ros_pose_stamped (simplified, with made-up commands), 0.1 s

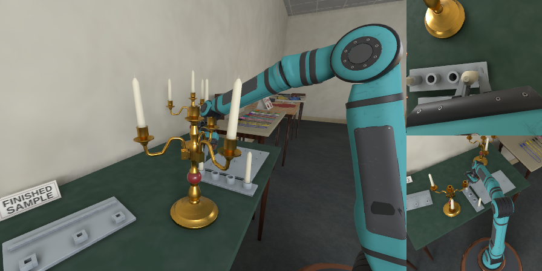R 675 160 86, -25 43 -87, 87 50 0, 18. Base. Camera 67 605 411, 77 -58 -28, -60 -80 1
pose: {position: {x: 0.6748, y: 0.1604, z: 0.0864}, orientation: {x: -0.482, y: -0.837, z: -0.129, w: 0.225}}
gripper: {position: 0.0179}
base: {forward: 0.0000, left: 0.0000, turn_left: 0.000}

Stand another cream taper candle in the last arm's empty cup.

pose: {position: {x: 0.6747, y: 0.1604, z: 0.0926}, orientation: {x: -0.482, y: -0.837, z: -0.128, w: 0.225}}
gripper: {position: 0.0100}
base: {forward: 0.0000, left: -0.0001, turn_left: 0.000}
